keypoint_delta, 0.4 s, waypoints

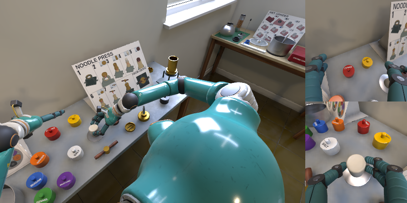R -249 635 407, -74 64 -20, -26 -1 96, 38, tips 0 -28 145, 12 27 147, -12 26 147. L -418 493 366, -23 60 77, 96 0 29, 126, tips 0 75 145, 12 -74 147, -12 -74 147. Base. Camera 691, 3 73 68, 100 -5 0

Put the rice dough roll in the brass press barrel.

R520470520496500514504500486t500504499i500496499m500498500 L500500501499499500499498500 B500500500
